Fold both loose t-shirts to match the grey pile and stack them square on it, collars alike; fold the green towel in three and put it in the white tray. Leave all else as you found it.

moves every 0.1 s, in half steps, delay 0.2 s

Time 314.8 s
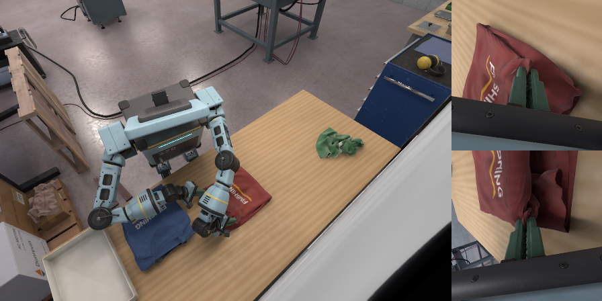C553 R466789396568565533458572444004e358747347 L506789356567566535457572446005e499726402

R523500518 L523500518 B502485500
R523500518 L523500518 B503485500
R524498520 L524500520e530486510 B503485500
R524500520 L524500520 B503485500
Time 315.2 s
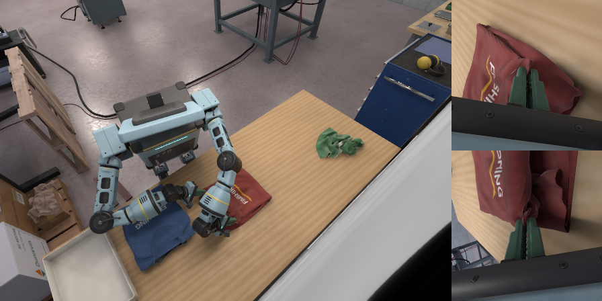C553 R466789396568565533458572444004e360750344 L506788356567566535457572446005e502724401

R523500518 L523500518 B502485500
R522500519e530504502 L521500518 B502485500
R521500518 L521500518 B502486500
R519500514 L520500516 B502488500
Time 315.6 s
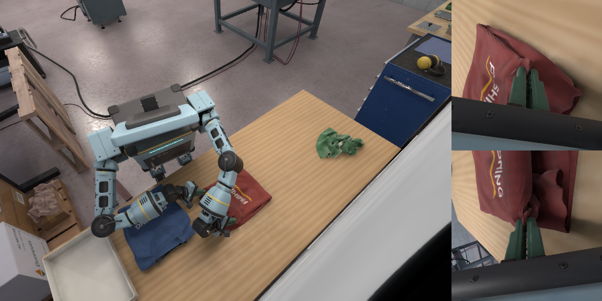C553 R466789396568565533458572444004e361753341 L506789356567566535457572446005e503722399

R516498511 L517500513 B502490500
R514500510 L514498510 B502492500
R511500510 L511498507 B501493500
R506500506 L508500505 B500496500
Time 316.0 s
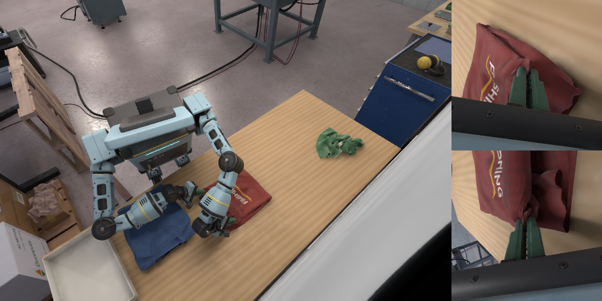C553 R466788396568565533458572444004e362753338 L506789356567566535457572446005e504721398

B500498500
R502500503
hold
hold
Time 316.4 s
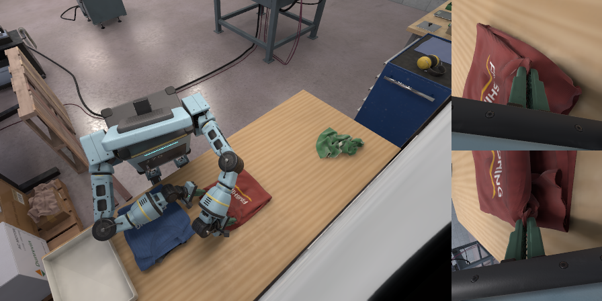C553 R465788396568565533458572444004e363754338 L506788356567566535457572446005e504720397

hold
R492500495504498495500 L494502494504498495500
R486498490510496489500 L485504488510498489500
R481498486510496486500 L480506487512498485500
R483496485510496486500 L480504487510498486500
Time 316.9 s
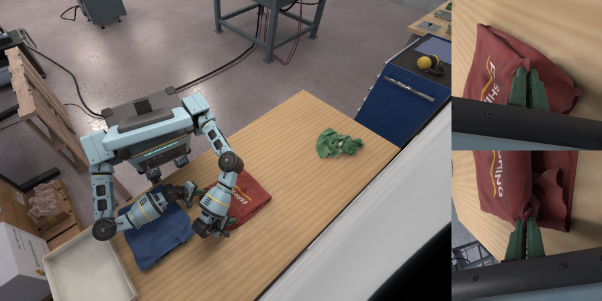C553 R465788396569564534460573445004e361754338 L506789355567565536458573447005e502721397

L490502492505498492500
R498500497
hold
hold
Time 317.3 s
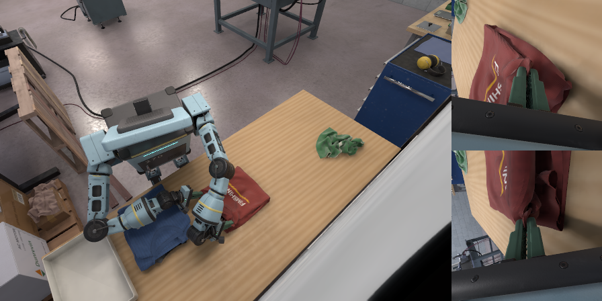C553 R462788393573556540467579449004e354754337 L502789353572556542466580451005e493726393

R499498498500500500536 L497498499500500500536
R496496498 L493496497
R494492494 L491494494
R490492492 L490492492
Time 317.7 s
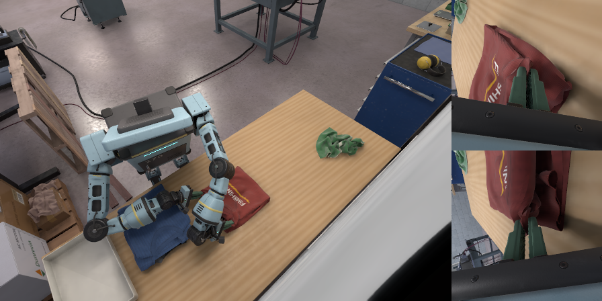C553 R462788393573556540467579449014e353754337 L502789353572556541466580451010e493726393

R490492492 L491492494
R490492492 L490490492
R490490492 L490490492
R490490492 L490490492
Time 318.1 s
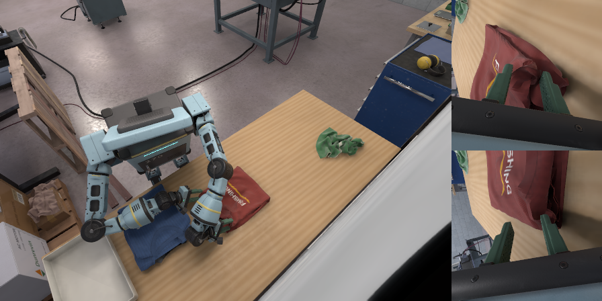C553 R460786392573556540467579449040e351752336 L500788351572556541466580451041e491725392

R490490492 L490492492
R489490490498500501500 L489490490499500503500
R489490490497500502500 L489488490498502504500
R490488492498500504500 L490488492498502504500
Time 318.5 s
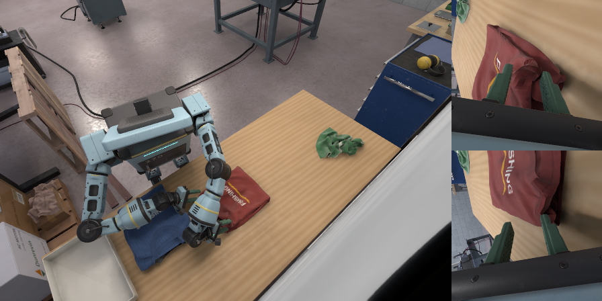C553 R458784390573556540467579449040e349750335 L498786349572556541466580451041e488725391

R490488492496502505500 L490488492496502505500
R489488490496502505500 L489488490e494482499
R489488493496502505500 L490488492495500503500e492476495
R489488493 L487488491496500505500
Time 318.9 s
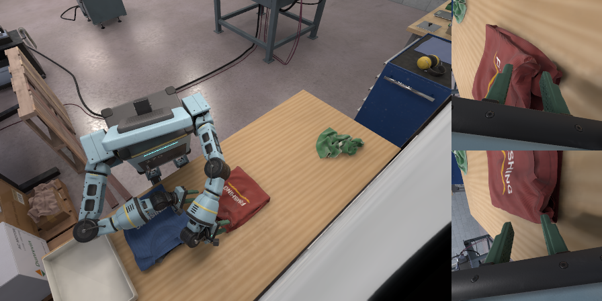C553 R456782388572559538465577447040e347747334 L495783348570559539462578450041e488723391

R490488492498500504500 L490488492496502505500
R494494494498500504500 L495494496
R499498498
hold
